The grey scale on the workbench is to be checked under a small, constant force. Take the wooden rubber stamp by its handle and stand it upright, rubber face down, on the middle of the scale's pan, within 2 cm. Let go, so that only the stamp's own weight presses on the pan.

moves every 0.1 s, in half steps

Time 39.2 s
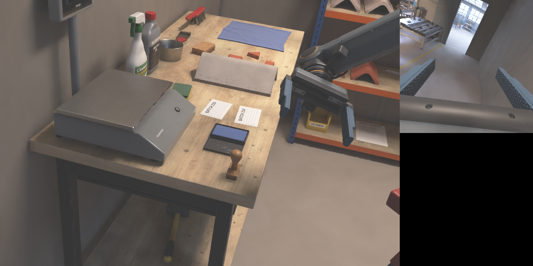C531 R565606437480507402406472518128e662543475

R500500500500500500460
R499504504503502496460
R496510511506504489460
R492518521510506482500
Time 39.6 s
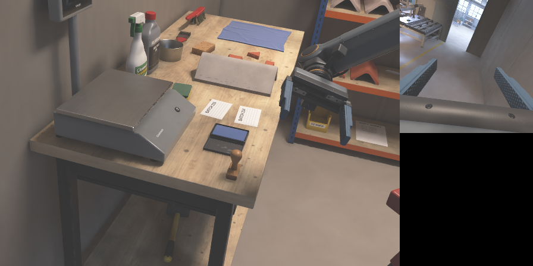C531 R564607439478511403405476519109e663543475

R490526529516508473460
R489530535518510469477
R488532538518512469500
R488534540518514469500
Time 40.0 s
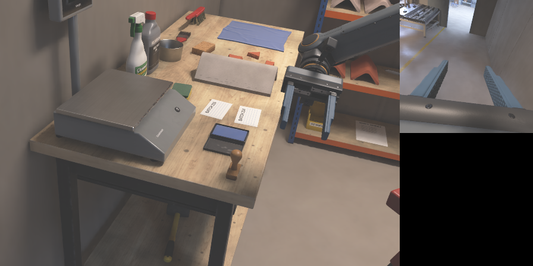C531 R562614447475529407403495524076e664543475

R490532541520516471500
R489532543520518473500
R489532543520520473500
R489532545520520473500
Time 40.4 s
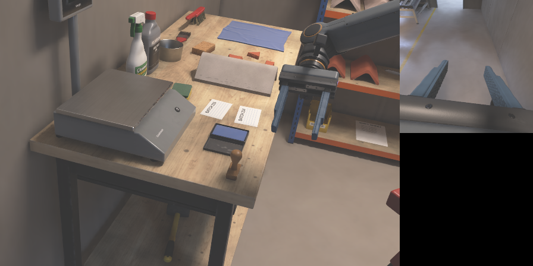C531 R560621456471547417408510538076e666543474

R489532545519522475500
R487534546519524475500
R489534547519526477500
R488532549518526479500
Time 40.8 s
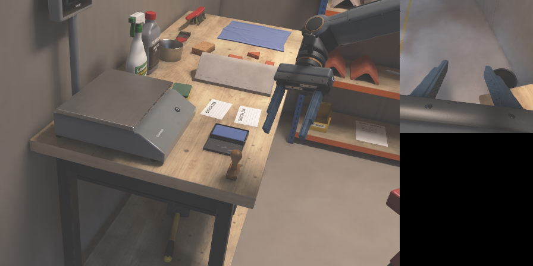C531 R557628466467563430419519556076e668543473

R488532551520528482500
R484534550520530483500
R486534548519530485500
R486534548519532487500
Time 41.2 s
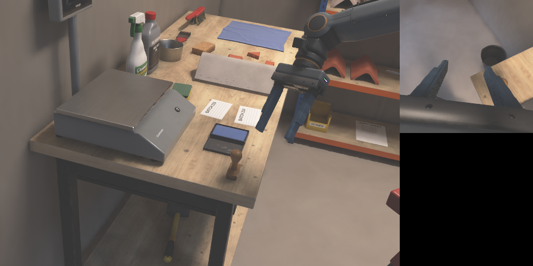C531 R554635477461575447436519574076e670543472

R484534548518534491500
R482536547518534493500
R483536546517534495500
R481534543516536499500
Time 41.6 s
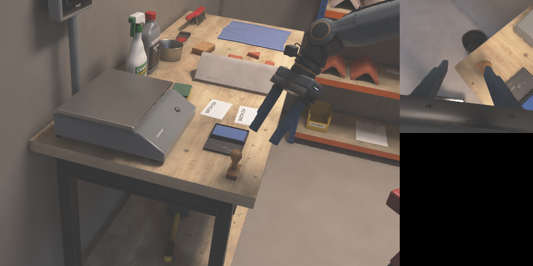C531 R549643487454582467458512590076e671543471

R480536541516536501500
R480534537514532503500
R482530529511528504500
R486524522509524506500
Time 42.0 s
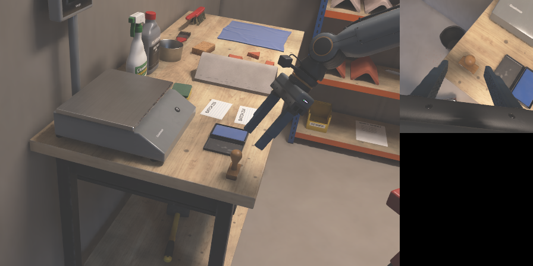C531 R545650494446583486479503598076e672543471

R489518514507518505500
R492510509505510505500
hold
R500502500500500500500
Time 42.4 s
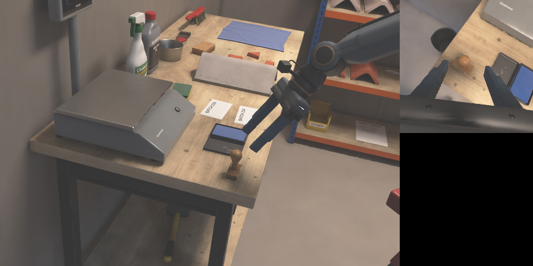C531 R544652495444582492485500599076e672543471

hold
hold
R490514498
R474540495
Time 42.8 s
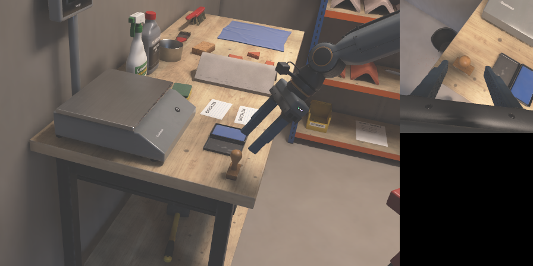C531 R542654495444582492485500599076e671543472

R463556493
R461560492
R466552495
R474538495
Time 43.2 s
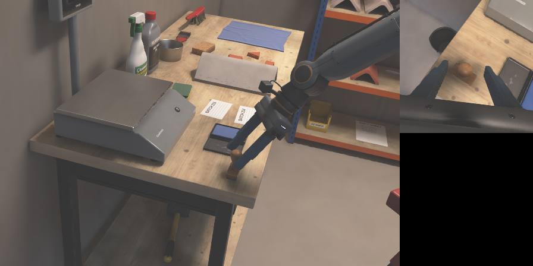C531 R534666493444582491485500599076e657543476

R484522497
hold
hold
hold
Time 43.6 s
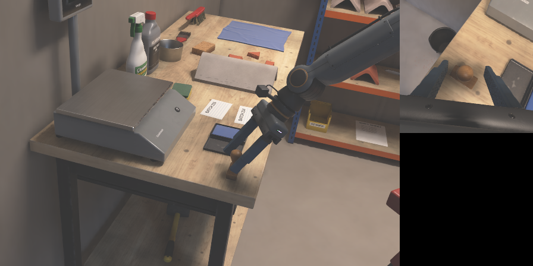C531 R533668493444582491485500599076e653544477

R500500500500500500460
R500500500500500500460
R500500500500500500460
hold
R500498500500500500460
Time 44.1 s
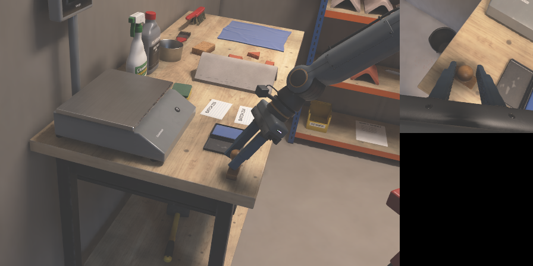C531 R533668493444582491485500599035e653544477

R500498500500500500465
R500500500
hold
hold
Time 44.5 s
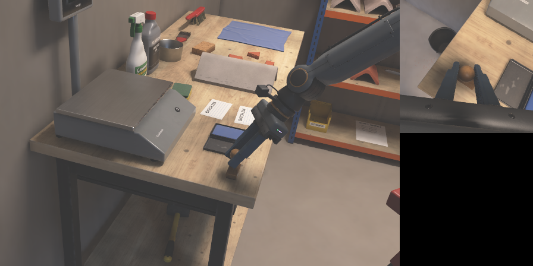C531 R533668493444582491485500599030e653544477

hold
hold
R500490500
R500472500
R500458500
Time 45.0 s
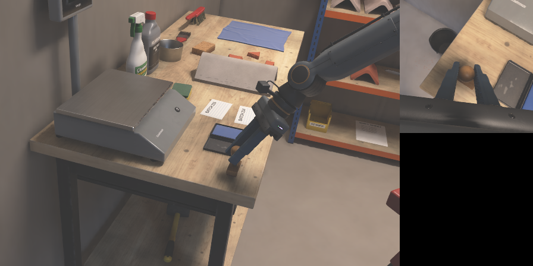C531 R533664493444582491485500599030e655544476

R500452500
R500462500
R500482500
hold
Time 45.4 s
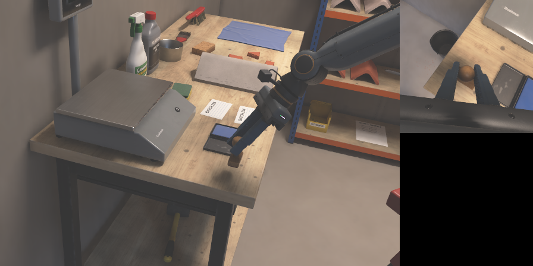C531 R533658493444582491485500599030e660543475

hold
R479490512500502500500
R458480526
R437470542500504500500
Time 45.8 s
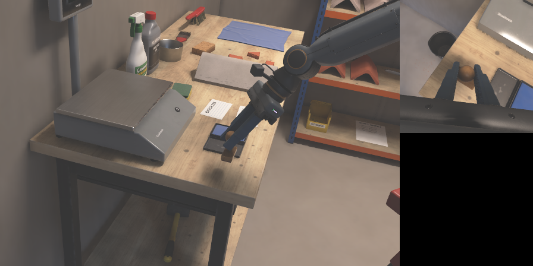C531 R527655497444583492486500599030e656543476

R423462550500506500500
R414458554500506500500
R413458556502506502500
R413458556502506502500
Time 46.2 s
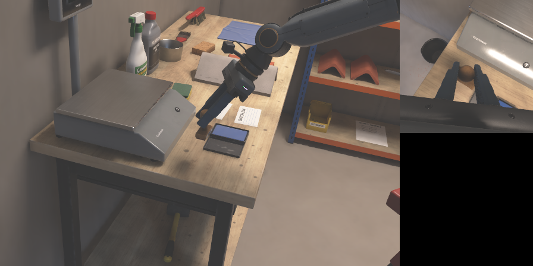C531 R509646508444583495490500600030e643546481

R414458554502506502500
R414460554500506502500
R413462556500506502500
R413466558500506502500
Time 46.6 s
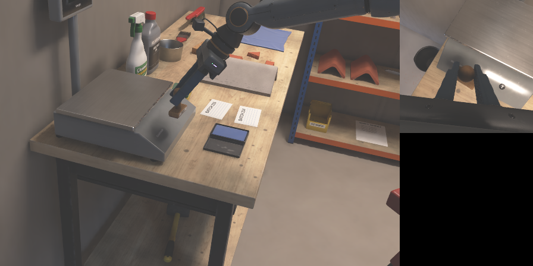C531 R490638520444583497495500600030e629552487

R411470558502506502500
R409476557502506502500
R407484557502506502500
R407494559500506502500
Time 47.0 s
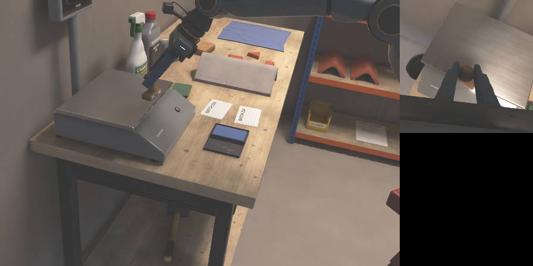C531 R471634532444583499499500600030e612562494

R409504559500506502500
R416512555
R425516548502504502500
R439516539
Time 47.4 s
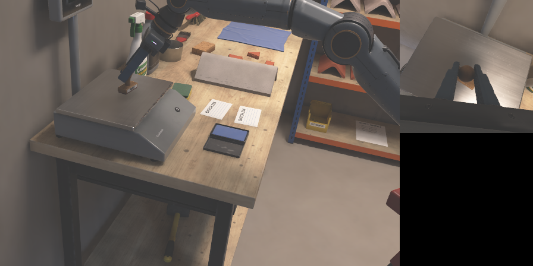C531 R454637543444583501502500600030e593581503

R451516529
R472518517
R491522506
R500514500
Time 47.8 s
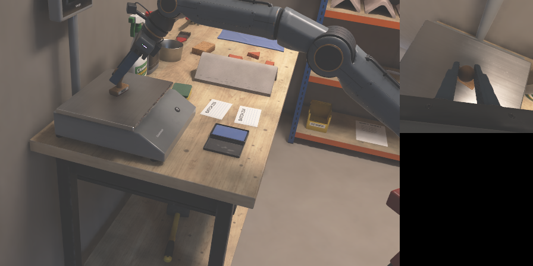C531 R449641546443582501502500600030e587591506

R502510500
R500506498
hold
hold
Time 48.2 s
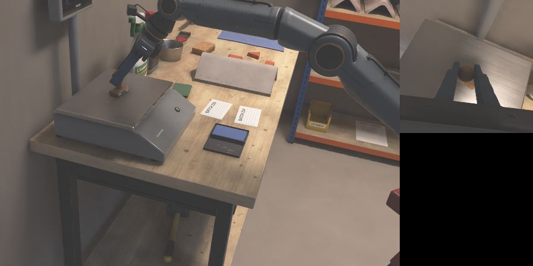C531 R449642546443582502502500600030e587590506

hold
R500502500500500500540
R500502500500500500540
R500502500500500500540
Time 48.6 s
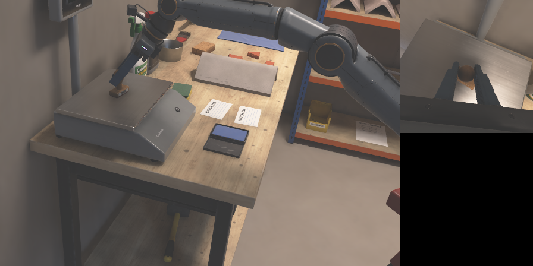C531 R449642546443582502502500600042e587590506

R500502500500500500540
R500500500500500500523
hold
hold
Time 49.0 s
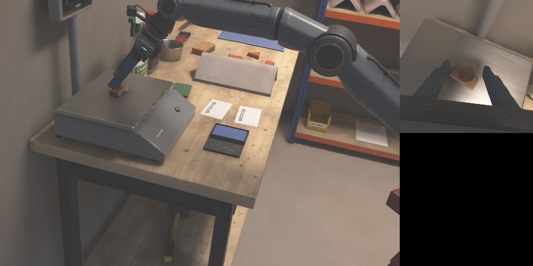C531 R449642546443582502502500600071e587590506

hold
hold
hold
R512484500
R531458500
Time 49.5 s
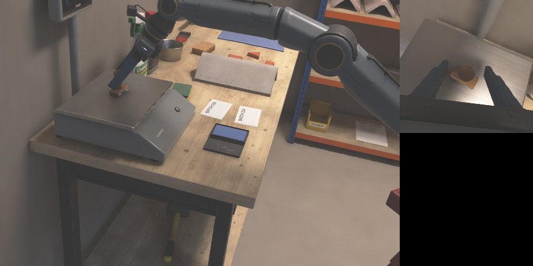C531 R449641546443582502502500600076e588589506

R547430497
R558418497
R562412498
R559414500
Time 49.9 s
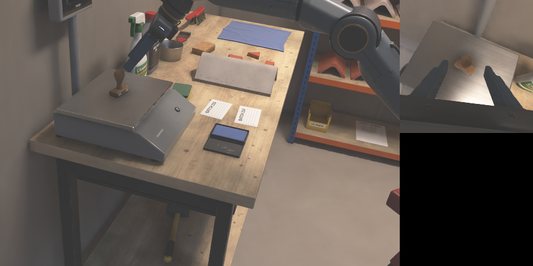C531 R461625546443582502502499600076e599576503

R543438498
R520470500
hold
R500500500
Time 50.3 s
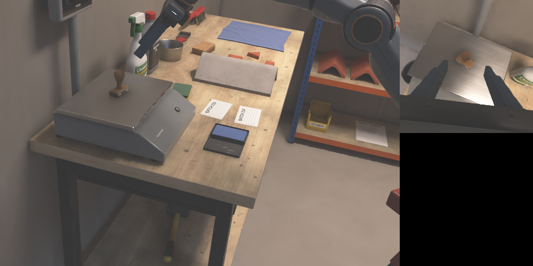C531 R466616546443582502502500600076e603571502

hold
hold
hold
hold
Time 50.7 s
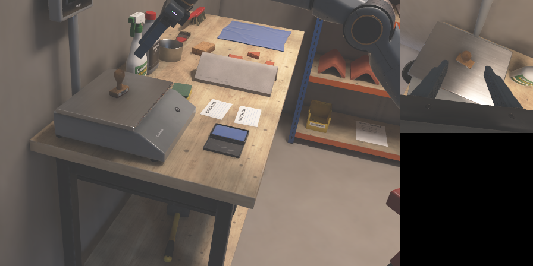C531 R466616546443582502502500600076e603571502

hold
hold
hold
hold
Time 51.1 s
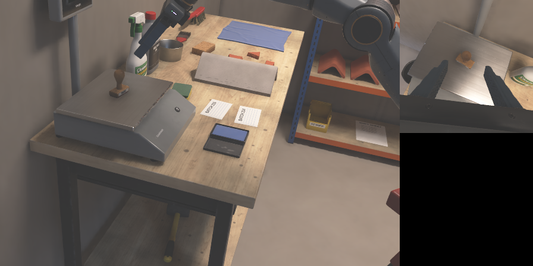C531 R466616546443582502502500600076e603571502

done
